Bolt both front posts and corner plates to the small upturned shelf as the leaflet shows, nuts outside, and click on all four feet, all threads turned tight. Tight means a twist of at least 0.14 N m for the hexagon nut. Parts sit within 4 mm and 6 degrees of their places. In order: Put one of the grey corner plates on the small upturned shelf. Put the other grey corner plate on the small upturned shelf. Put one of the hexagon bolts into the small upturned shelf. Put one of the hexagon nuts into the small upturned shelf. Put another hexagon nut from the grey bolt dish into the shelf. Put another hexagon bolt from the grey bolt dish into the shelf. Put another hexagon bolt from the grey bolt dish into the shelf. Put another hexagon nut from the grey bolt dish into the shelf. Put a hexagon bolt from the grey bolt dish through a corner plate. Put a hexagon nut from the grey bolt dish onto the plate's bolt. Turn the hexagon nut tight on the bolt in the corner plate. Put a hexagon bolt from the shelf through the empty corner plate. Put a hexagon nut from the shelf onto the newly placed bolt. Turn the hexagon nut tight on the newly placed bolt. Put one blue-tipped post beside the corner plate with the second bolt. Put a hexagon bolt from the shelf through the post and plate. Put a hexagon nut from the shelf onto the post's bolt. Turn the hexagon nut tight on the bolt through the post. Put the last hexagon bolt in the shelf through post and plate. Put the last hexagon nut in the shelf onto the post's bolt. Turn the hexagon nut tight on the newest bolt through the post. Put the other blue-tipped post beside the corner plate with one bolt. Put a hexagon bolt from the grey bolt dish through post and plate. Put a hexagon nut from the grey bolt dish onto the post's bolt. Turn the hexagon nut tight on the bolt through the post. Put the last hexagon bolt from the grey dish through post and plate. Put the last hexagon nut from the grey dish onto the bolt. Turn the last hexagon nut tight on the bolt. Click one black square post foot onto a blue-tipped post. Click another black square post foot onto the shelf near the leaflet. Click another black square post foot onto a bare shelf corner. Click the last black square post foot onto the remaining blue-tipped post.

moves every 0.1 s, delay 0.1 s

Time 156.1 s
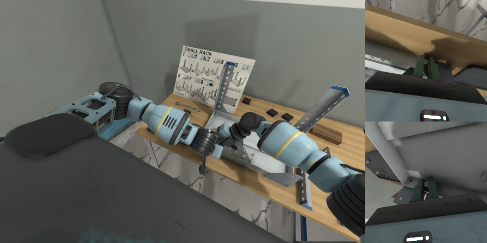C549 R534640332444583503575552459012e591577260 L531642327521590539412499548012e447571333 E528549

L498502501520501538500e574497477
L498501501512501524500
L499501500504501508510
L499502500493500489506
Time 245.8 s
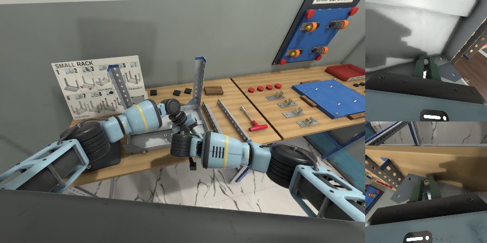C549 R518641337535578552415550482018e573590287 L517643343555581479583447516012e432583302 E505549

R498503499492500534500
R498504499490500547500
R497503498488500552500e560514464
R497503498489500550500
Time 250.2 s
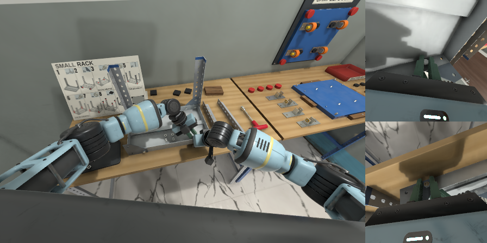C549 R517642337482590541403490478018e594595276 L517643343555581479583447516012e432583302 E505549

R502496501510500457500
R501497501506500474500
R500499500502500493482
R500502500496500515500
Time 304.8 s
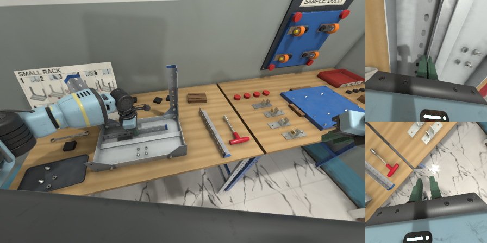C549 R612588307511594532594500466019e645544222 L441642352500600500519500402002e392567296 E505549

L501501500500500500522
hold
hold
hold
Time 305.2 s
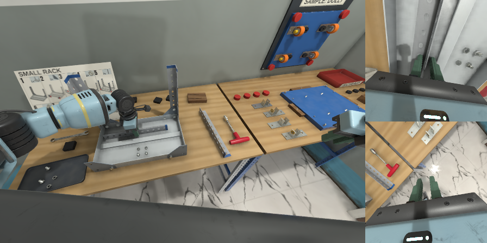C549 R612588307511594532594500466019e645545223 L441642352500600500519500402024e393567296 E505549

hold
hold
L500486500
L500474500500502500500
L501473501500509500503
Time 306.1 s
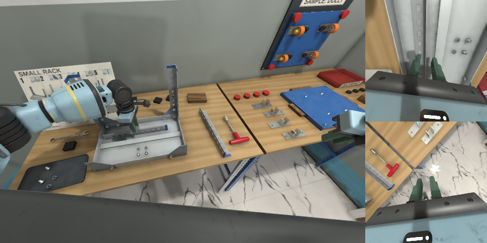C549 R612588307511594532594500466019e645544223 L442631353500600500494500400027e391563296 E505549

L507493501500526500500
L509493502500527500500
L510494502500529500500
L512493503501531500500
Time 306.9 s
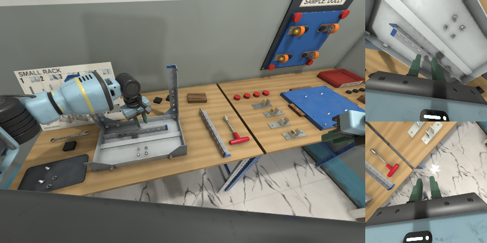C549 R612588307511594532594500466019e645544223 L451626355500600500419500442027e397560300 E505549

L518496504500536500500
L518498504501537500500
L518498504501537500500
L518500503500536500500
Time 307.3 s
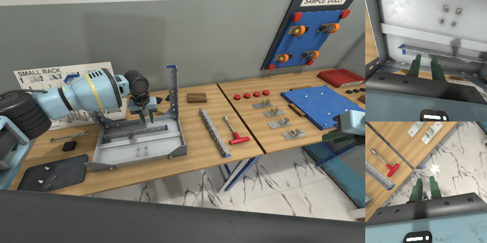C549 R612588306511594532594500466019e645544222 L459624356500600500400500492027e403558303 E505549

L518501503500536500500
L516502503501535500500e514498505
L515503503501534500500e513497505
L514503503501532499500e513499504
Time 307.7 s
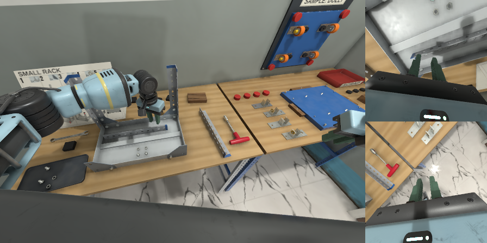C549 R612588307511594532594500466019e645545222 L467625357500600500410500544027e410559306 E505549

L512505502500530500500e512502503
L510504503500529500500e510501502
L508507501500528500500
L507505502501526500500
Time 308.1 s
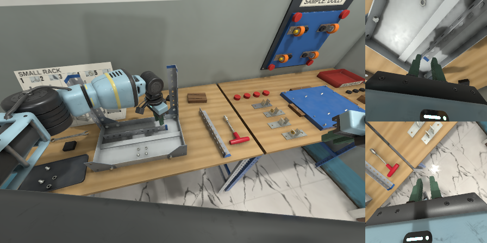C549 R612588307511594532594500466019e645544223 L472627359500600499438500578027e415559308 E505549

L506505501501526500500
L505507501500526500500
L504507501500524500500
L503504501500515500500
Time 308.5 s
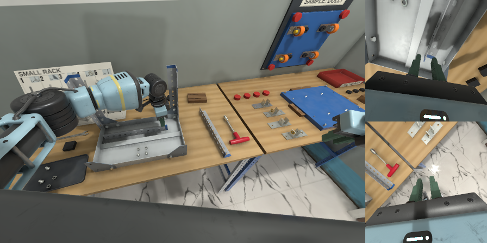C549 R612588307511594532594500466019e645544223 L474630359500600500472500596027e418560308 E505549

L501501500
hold
hold
L499509500
L499517501
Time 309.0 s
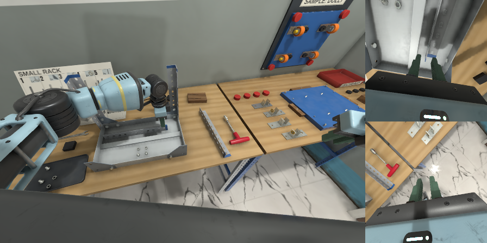C549 R612588307511594532594500466019e645545223 L475630359500600500481500598027e419561308 E505549

L499520501
L500516501501500499500e502505499
L500516500
L500513500
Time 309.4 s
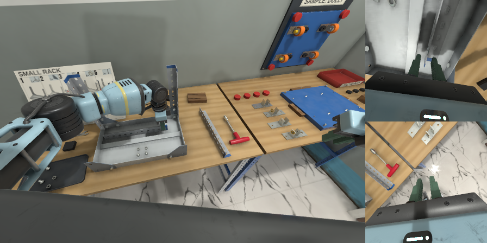C549 R612588307511594532594500466019e645544222 L474638359500600500481500598027e420564308 E505549

L500509499
hold
hold
L500500500500500500496
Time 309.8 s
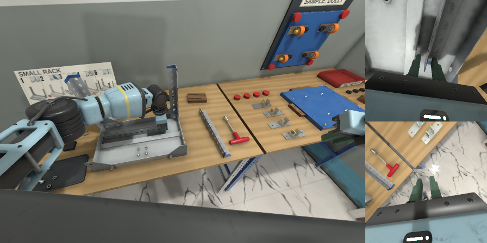C549 R612588307511594532594500466019e645545223 L474641359500600500481500598027e421566307 E505549

hold
L500500500500500500496
hold
L500500500500500500496
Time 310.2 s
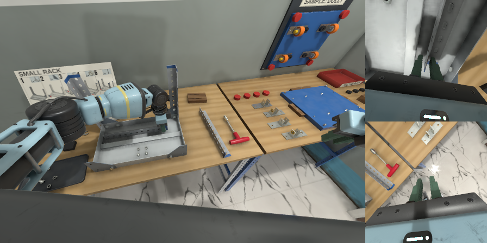C549 R612588307511594532594500466019e645545223 L474641359500600500481500598019e421566307 E505549

hold
L500500500500500500496
hold
L500500500500500500497
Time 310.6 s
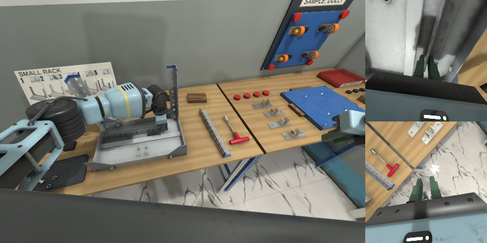C549 R612588307511594532594500466019e645545223 L474641359500600500481500598011e421566307 E505549

hold
L500500500500500500497
hold
hold
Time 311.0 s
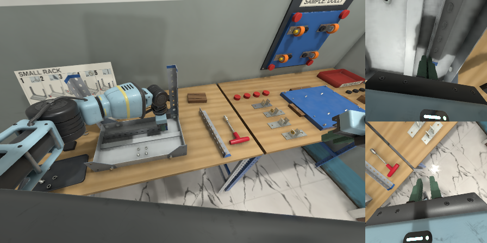C549 R612588307511594532594500466019e645545223 L474641359500600500481500598002e421566307 E505549

hold
L500481500
L499462500500500500506
L498452501500500500500
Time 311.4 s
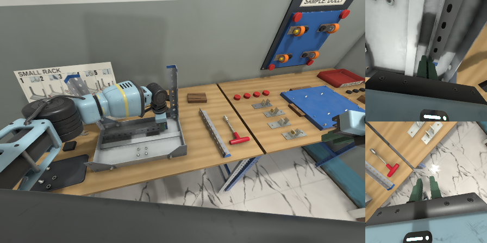C549 R612588307511594532594500466019e645545222 L474636359501600501480500598002e420565307 E505549

L498453499e493475503
L497453499e493474502
L497454499500501500500e492476501
L494457499e491479499
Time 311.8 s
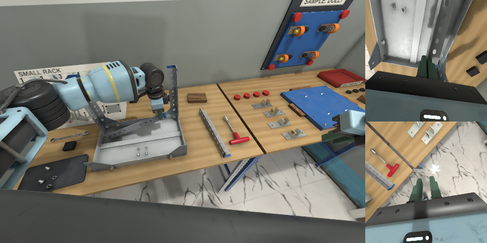C549 R612588307511594532594500466019e645544222 L473616359502600500480500598002e415555308 E505549

L492455499500500500500e491479498
L490455498500500500500e490478497
L488456497e489479497
L486457497500500500500e489480496
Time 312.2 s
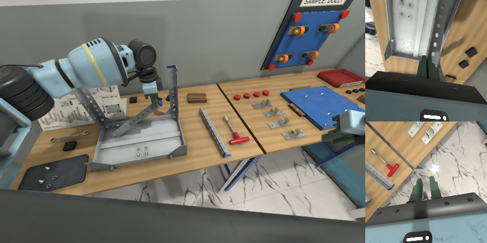C549 R612588307511594532594500466019e645544223 L470598359503600501481500598002e411546307 E505549

L484458497e488481494
L481457497500500500500e488480493
L480460496500501500500e488482493
L478460496e487482492
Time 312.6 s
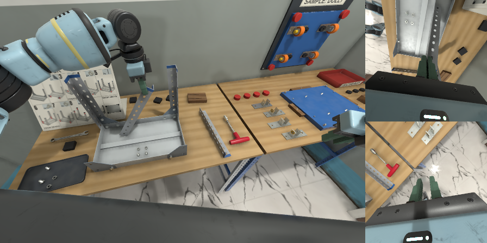C549 R612588307511594532594500466019e645545223 L462580357505600500481500598002e405538305 E505549

L477462495e488483492
L475462495e487483490
L476464496500500500500
L485478497
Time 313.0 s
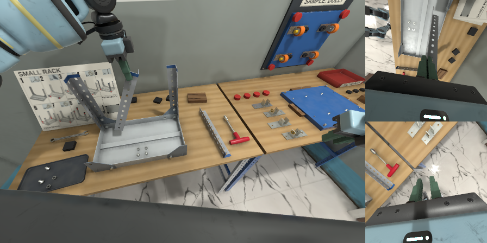C549 R612588307511594532594500466019e645545222 L452563355505600501481500598002e400531301 E505549

L495493499
hold
hold
L500499500500500505500
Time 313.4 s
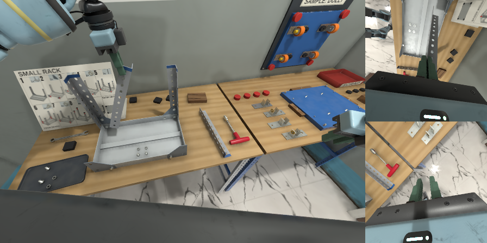C549 R612588307511594532594500466019e645544222 L450560355505600500481501598002e398529300 E505549

L500499499499500509500e511490503
L500499499498500510500e513484502
L500499500498500510500e513483501
L500499500498500510500e514483501
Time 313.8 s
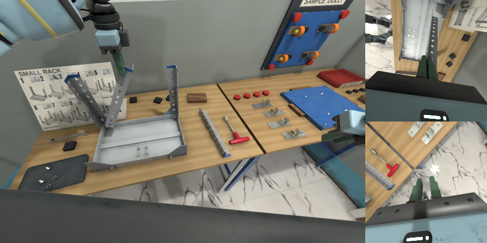C549 R612588307511594532594500466019e645545223 L450560355494600498481501598002e401525301 E505549

L500500500498500510500e515484501
hold
L500498500500500503500
hold
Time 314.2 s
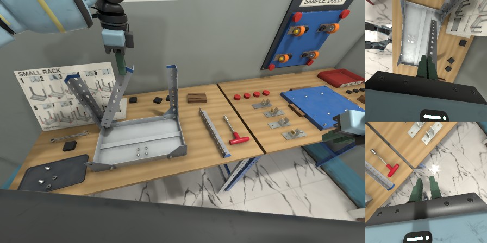C549 R612588307511594532594500466019e645544222 L449560355484599497481500598002e406519301 E505549

hold
L500495500500500500490
L500492499e501492497
L500493499e501492497
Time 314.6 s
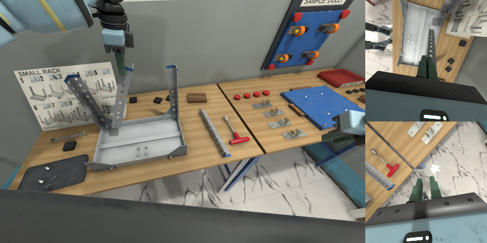C549 R612588307511594532594500466019e645544222 L449559355484599496481501598002e407519301 E505549

Le501497499
hold
hold
hold
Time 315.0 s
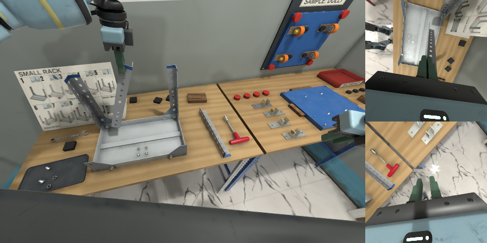C549 R612588307511594532594500466019e645545223 L449558355484599496481501598002e407518301 E505549

hold
L509496483500501499500
L519494466500502497500e487495492
L524492458500502495500e486494491
L525493458500501495500e489494492
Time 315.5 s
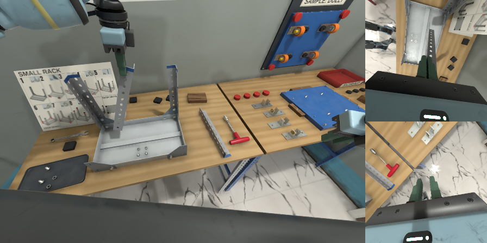C549 R612588307511594532594500466019e645544222 L453557348487599497482501598002e404517299 E505549

L527494461500501495500e495494495
L530495463500501495500e498496497
L532496464500501495500e503494499
L533496465500501495500
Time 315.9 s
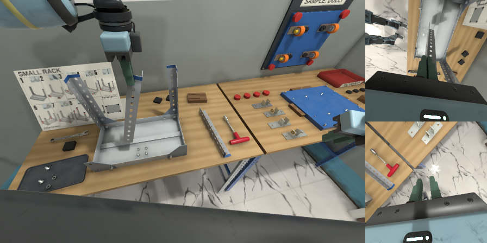C549 R612588306511594532594500466019e645544222 L465555331495600497484502599002e401515297 E505549

L535498466500501495500
L537497468500501494500
L539500471500501494500
L540502474501500494500e518494505
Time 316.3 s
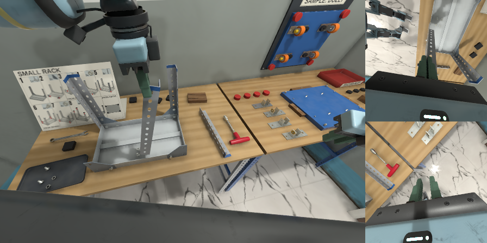C549 R612587306511594532594500466019e645544222 L480554316504600498486503599002e405512298 E505549

L541505478502499493500e518495505
L541508484502498492500e519498506
L536514494501498491500e516506508
L528516505502498491500e507510507
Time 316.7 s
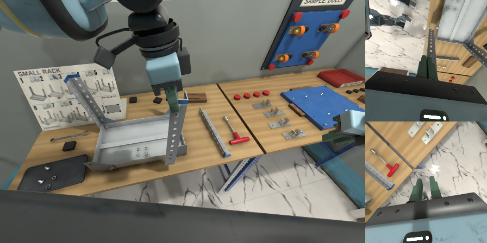C549 R612588306511594532594500466019e645544222 L498557307515599500485502599002e413511300 E505549

L516519514502497492500e499514506
L505519520502497495500e495515505
L498517523502498497500e493513503
L495515521501498499500e493511502
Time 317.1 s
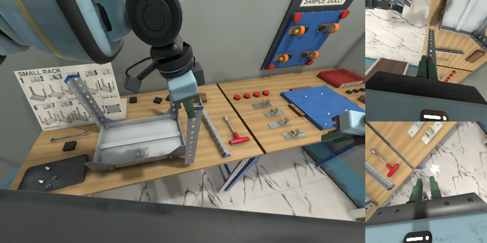C549 R612588307511594532594500466019e645545222 L506565312526596504482501598002e415517303 E505549

L496509513e496506501
L498503505
hold
hold
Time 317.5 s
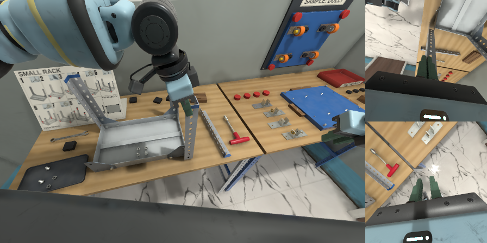C549 R612588307511594532594500466019e645544222 L504570318527596505480500598002e414520304 E505549

L500499500501500499500
hold
L498500502
L495502505
